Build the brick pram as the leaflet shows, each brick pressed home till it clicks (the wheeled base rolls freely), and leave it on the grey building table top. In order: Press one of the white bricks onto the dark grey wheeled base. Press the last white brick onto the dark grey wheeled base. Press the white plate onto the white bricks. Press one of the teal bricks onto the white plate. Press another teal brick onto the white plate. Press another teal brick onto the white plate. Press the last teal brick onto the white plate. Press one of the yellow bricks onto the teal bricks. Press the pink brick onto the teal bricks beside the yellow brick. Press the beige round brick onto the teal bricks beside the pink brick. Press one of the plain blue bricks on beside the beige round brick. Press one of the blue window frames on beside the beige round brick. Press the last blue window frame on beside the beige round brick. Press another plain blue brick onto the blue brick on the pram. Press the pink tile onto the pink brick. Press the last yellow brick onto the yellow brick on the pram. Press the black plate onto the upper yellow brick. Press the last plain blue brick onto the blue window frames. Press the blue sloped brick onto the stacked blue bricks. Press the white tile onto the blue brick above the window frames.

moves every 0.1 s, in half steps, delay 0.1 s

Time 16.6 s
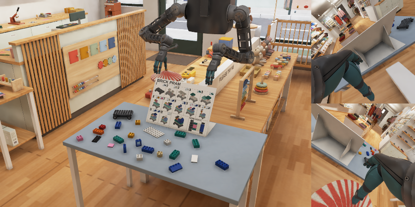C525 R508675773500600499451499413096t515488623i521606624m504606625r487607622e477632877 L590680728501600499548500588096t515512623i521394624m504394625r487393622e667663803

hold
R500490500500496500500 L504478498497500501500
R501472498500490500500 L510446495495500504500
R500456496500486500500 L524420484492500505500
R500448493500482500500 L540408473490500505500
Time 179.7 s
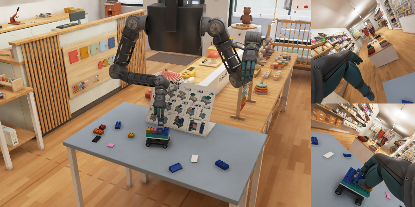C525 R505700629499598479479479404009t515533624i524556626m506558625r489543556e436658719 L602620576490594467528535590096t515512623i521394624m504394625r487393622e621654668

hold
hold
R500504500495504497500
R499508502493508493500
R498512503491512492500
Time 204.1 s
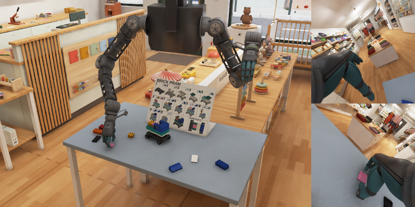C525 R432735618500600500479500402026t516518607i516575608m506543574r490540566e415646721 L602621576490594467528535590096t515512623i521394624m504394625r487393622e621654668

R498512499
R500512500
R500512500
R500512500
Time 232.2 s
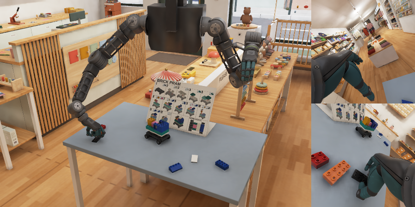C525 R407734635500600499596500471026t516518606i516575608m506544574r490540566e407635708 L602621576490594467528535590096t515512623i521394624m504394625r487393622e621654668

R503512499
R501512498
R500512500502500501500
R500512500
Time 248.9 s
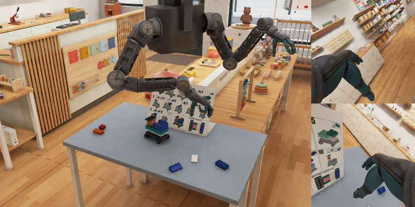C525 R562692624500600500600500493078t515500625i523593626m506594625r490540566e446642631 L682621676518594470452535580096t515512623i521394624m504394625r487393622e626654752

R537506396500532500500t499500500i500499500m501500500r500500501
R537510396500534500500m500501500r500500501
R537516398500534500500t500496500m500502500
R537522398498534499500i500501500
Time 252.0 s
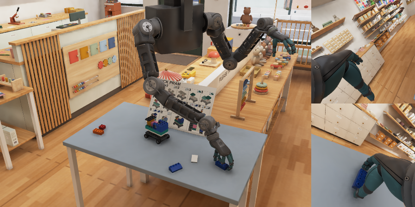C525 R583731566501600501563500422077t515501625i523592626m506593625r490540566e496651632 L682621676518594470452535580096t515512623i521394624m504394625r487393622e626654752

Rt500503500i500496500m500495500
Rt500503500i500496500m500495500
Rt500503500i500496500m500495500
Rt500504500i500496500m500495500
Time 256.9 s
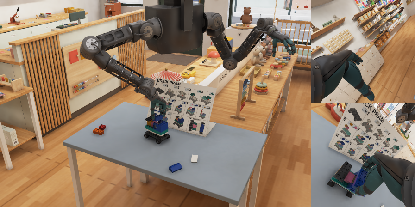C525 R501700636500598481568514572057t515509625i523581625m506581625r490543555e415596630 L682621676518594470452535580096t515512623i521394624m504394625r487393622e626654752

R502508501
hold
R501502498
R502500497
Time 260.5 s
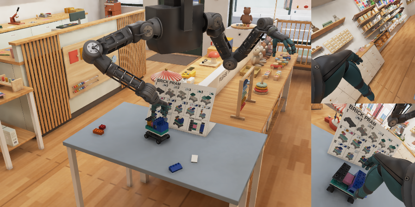C525 R502700635498600499567502574080t515499625i524594625m506594625r490541565e417601629 L682620676518594470452535580096t515512623i521394624m504394625r487393622e626654752

hold
hold
Re497508508
Re493514515
Re493518519
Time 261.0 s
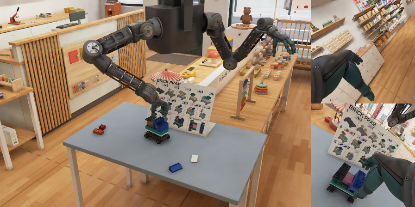C525 R502699634499600499567502574080t515499625i524594625m506594625r490540566e417601630 L682620676518594470452535580096t515512623i521394624m504394625r487393622e626654752

R502500501e493520519
Re494522522
Re493526526
R500500500500498500500e493530531
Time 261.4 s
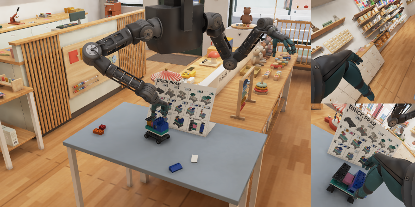C525 R502700635498600500568501574080t515499625i524594625m506594625r490540566e415605634 L682621676518594470452535580096t515512623i521394624m504394625r487393622e626654752

Re493538538
R503500499e493544545
Re496550552
Re499554558
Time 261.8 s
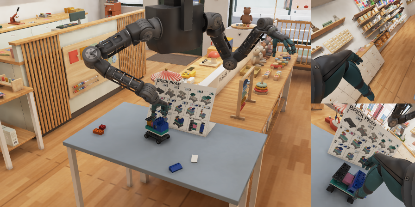C525 R502700635499600500567501574080t515499625i524594625m506594625r490540566e414612641 L682621676518594470452535580096t515512623i521394624m504394625r487393622e626654752

Re503556563
R500500500498500499500e510560567
Re516562569
R501500498e523562569
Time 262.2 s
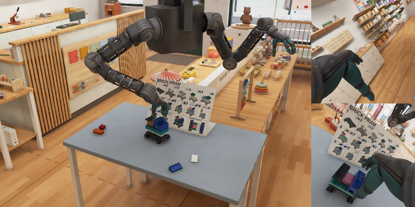C525 R502700635499600499567501574080t515499625i524594625m506594625r490540566e414624654 L682621676518594470452535580096t515512623i521394624m504394625r487393622e626654752

Re533560568
Re539560566
Re544558565
Re549554561
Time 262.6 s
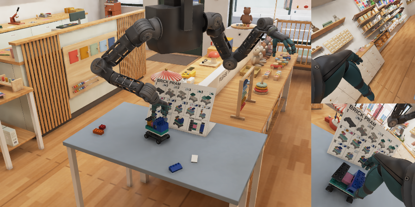C525 R502700635499600500567501574080t515499625i524594625m506594625r490540566e421636669 L682620676518594470452535580096t515512623i521394624m504394625r487393622e626654752

Re539538543
hold
hold
hold
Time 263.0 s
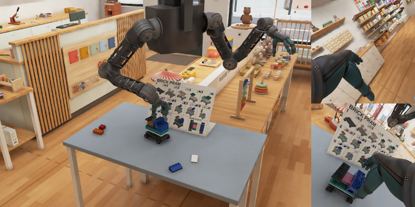C525 R502700635499600500567501574080t515499625i524594625m506594625r490540566e428644678 L682621676518594470452535580096t515512623i521394624m504394625r487393622e626654752

hold
R504482490500502500500t500501500i500499500
R506466475500504500500t500504500i500498500m500498500
R515470446500506500500t500499500i500499500m500499500
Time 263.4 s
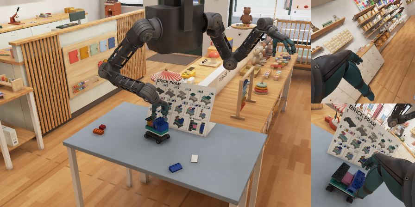C525 R502699635499600500567501574080t515499625i524594625m506594625r490540566e428644677 L682621676518594470452535580096t515512623i521394624m504394625r487393622e626654752

R522486422500506500500t500499500
R530498403500508500500t500499500e545528427
R529502396502508501500e552524424
R530506394500508500500e555518423
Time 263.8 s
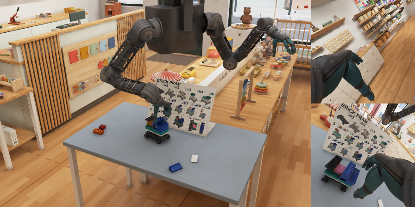C525 R506694619499600500571501571078t515500625i524593625m506593625r490540566e433648666 L682621676518594470452535580096t515512623i521394624m504394625r487393622e627654752

R530508394499508502500e555512423
R529512396499510502500
R529518396500510500500
R528524398498508499500
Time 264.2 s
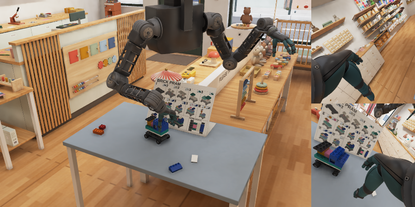C525 R513696598498600501575501566078t515500625i524593625m506593625r490540566e445651649 L682621676518594470452534580096t515512623i521394624m504394625r487393622e626654752

R527532399498508499500
R527544404498510499500
R524556412500510500500
R520566426499508502500
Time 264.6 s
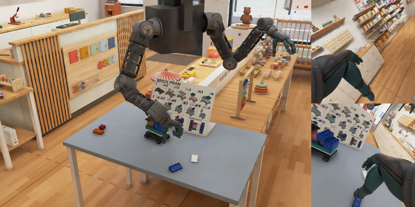C525 R518703577499600501579500561078t515500625i524593625m506593625r490540566e458650635 L682621676518594470452535580096t515512623i521394624m504394625r487393622e626654752

R515572441497508501500
R510572461497508501500
R506566478
R502554489498504499500
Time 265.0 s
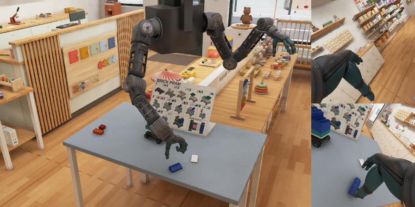C525 R522717564499600502582500557078t515500625i524593625m506593625r490540566e471646625 L682620676518594470452535580096t515512623i521394624m504394625r487393622e626654752

R500542496498504499500
R498524499
hold
hold
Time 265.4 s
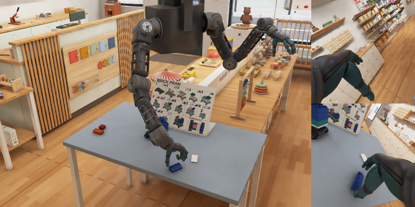C525 R522726563499600501584500555078t515500625i524593625m506593625r490540566e476645623 L682621676518594470452534580096t515512623i521394624m504394625r487393622e626654752

hold
R499518502
R500532500
R500534500
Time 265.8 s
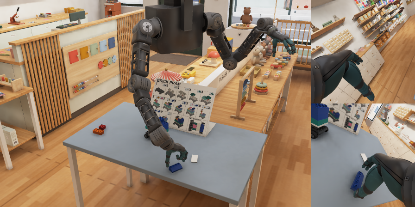C525 R522727563499600501584500555078t515500625i524593625m506593625r490540566e477645622 L682621676518594470452535580096t515512623i521394624m504394625r487393622e626654752

R501526498
R500514500
hold
hold
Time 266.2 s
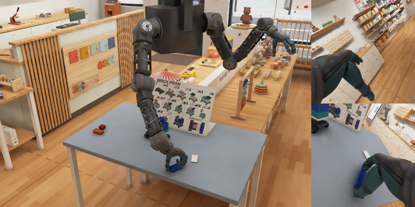C525 R522732563499600501584500555078t515500625i524593625m506593625r490540566e481643620 L682621676518594470452535580096t515512623i521394624m504394625r487393622e626654752

hold
Rt500504500i500495500m500495500
hold
Rt500504500i500495500m500495500
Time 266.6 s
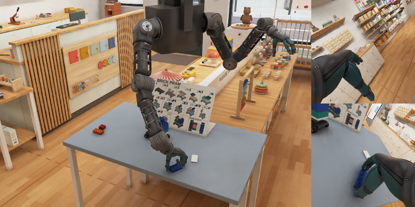C525 R522732563499600501584500555073t515502625i524590625m506590625r490540566e481643620 L682621676518594470452535580096t515512623i521394624m504394625r487393622e626654752

Rt500504500i500495500m500495500
Rt500504500i500495500m500495500
Rt500504500i500495500m500495500
Rt500504500i500495500m500495500
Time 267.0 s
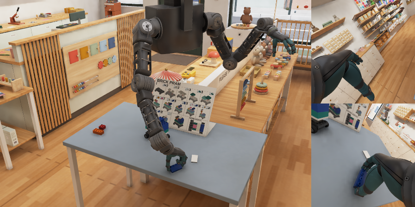C525 R522732563499600501584500555063t515506625i523585625m506585625r490540566e481643620 L682621676518594470452535580096t515512623i521394624m504394625r487393622e626654752

Rt500499500i500495500m500499500
Rt500512500i500495500m500495499r500500499
Rt501526497i499490499m500489498r500500497
R500498500t502538493i499485498m500484496
R500482500502500501500t503535493i499484498r500500497
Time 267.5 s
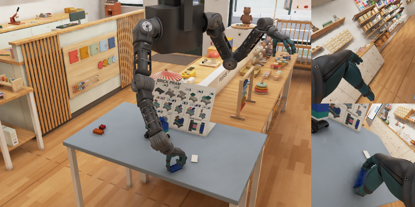C525 R522732563499600501584500555059t515508625i524582625m506582625r490540565e481643620 L682621676518594470452535580096t515512623i521394624m504394625r487393622e626654752

R499462502t503536492i499481497m499481495r500500497
R499440506503496499500
R497426517506494499500i498481497r500500497
R494414529507492500500
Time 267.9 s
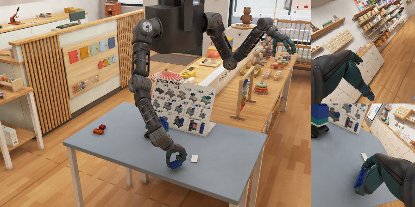C525 R522725563499600502583500556057t515509624i524582625m506582625r490540561e476645623 L682621676518594470452535580096t515512623i521394624m504394625r487393622e626654752

R489410545508490498500r500501497
R485416562508490498500
R483428577510492499500
R481444587510492499500m500482496r500501498
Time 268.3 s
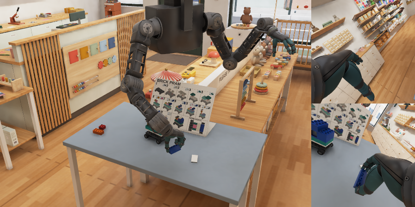C525 R520707572500600506579497561057t515509624i523582625m506582625r490541558e464648629 L682621676518594470452535580096t515512623i521394624m504394625r487393622e626654752

R477454594510490499500e436508550
R476466600510490499500e428498547
R476474603509490501500e421484543
R476482603509492501500e423478541
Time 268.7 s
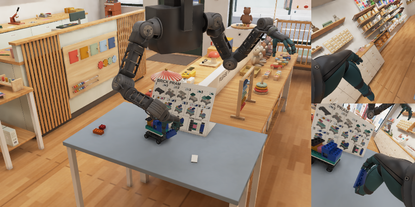C525 R516697591499599511575493565057t515509624i523582625m506582625r490542556e451650640 L682621676517594470452535580096t515512623i521394624m504394625r487393622e626654752

R476488603510492499500e434482546
R478494600510492499500e448490553
R480498593508492498500
R482500578507492500500
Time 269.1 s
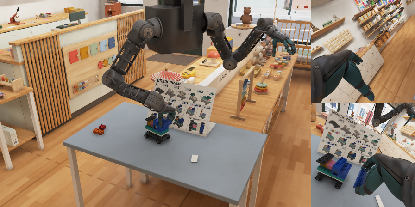C525 R511694612498599516571490569057t515509624i523582625m506582625r490542556e437646649 L682621676517594470452535580096t515512623i521394624m504394625r487393622e626654752

R483504565506494499500
R489512545504496500500
R495518527
R498514511503498499500
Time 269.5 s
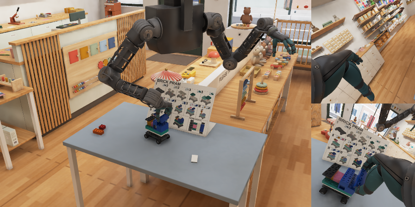C525 R508695626498598520568487572057t515509624i523582625m506582625r490542556e431644657 L682621676518594470452535580096t515512623i521394624m504394625r487393622e626654752

hold
hold
hold
hold
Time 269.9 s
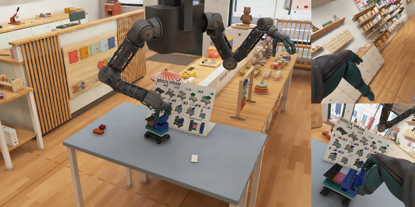C525 R507697628498598521567486572057t515509624i523582625m506582625r490542556e431645658 L682621676518594470452535580096t515512623i521394624m504394625r487393622e626654752

R499506502
R499510502
R500512504
R498512503
R499512502
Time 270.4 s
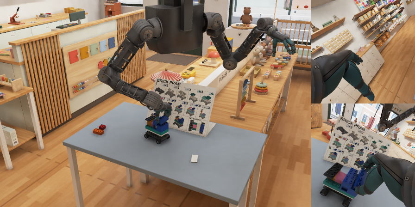C525 R507698628498598521567486572057t515509624i523582625m506582625r490542556e431645658 L682621676518594470452535580096t515512623i521394624m504394625r487393622e626654752

R499512502
R500510500
R500510500
R500508500
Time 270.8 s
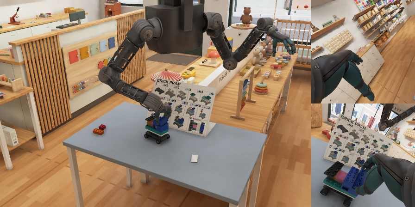C525 R507701628498598521567486573057t515509624i523582625m506582625r490542556e431645659 L682621676518594470452535580096t515512623i521394624m504394625r487393622e626654752

R499504502
hold
R498500503
R498500503
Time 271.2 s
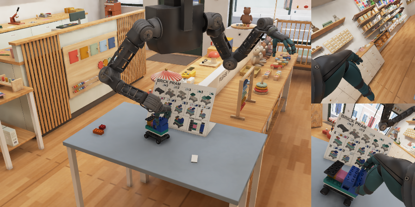C525 R507702628498598521567486573057t515509624i523582625m506582625r490542556e431645659 L682621676518594470452535580096t515512623i521394624m504394625r487393622e626654752

R500500504t501536493r500501500
R501502506
R503504507491500499500
R501506510481500500500
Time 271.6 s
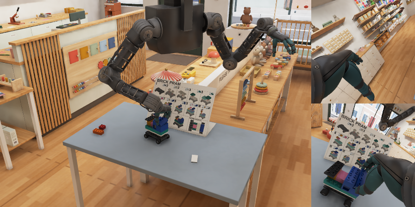C525 R507702629498598521567486572057t515509624i523582625m506582625r490543556e431645660 L682621676518594470452535580096t515512623i521394624m504394625r487393622e626654752

R499508513475500499500
R500508512473500498500
R499510509482500498500
R499514506
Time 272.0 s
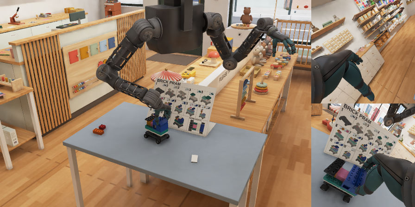C525 R507703630498600505568498574057t515509625i523581625m506581625r490543556e427642664 L682621676518594470452535580096t515512623i521394624m504394625r487393622e626654752

R497516505
R497520505
R496522507
R496526507
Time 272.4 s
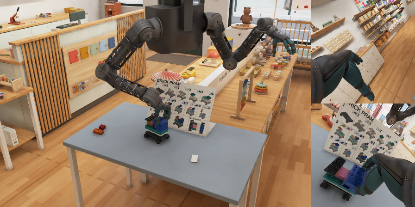C525 R506704631499600501568500573057t515509624i523581625m506581625r490543556e426642666 L682621676518594470452535580096t515512623i521394624m504394625r487393622e626654752

R496526507
R495530508
R501500503500500500500
hold
